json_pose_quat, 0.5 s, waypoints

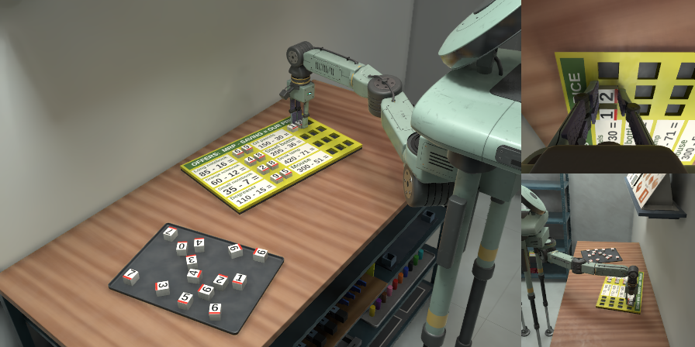R 849 -312 39, 0 0 -100, -99 17 0, 30. Base. Camera -209 1060 1025, 55 -61 -57, -75 -65 -4
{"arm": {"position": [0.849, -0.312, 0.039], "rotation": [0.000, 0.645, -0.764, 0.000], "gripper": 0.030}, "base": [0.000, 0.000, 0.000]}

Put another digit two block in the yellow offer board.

{"arm": {"rotation": [0.000, 0.648, -0.761, 0.000], "gripper": 0.046}}
